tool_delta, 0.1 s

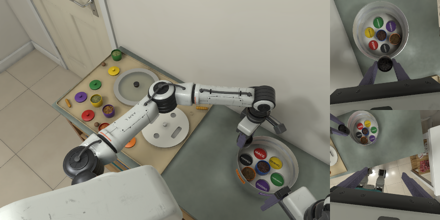R 261 653 63, 0 100 0, 46 0 -89, 128. L 278 872 409, 3 100 -3, -70 0 -72, 53. Base. Camera 1808, -2 85 53, 100 3 0

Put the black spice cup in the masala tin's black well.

R500500500500500500500 L531505501500500503490 B500500500
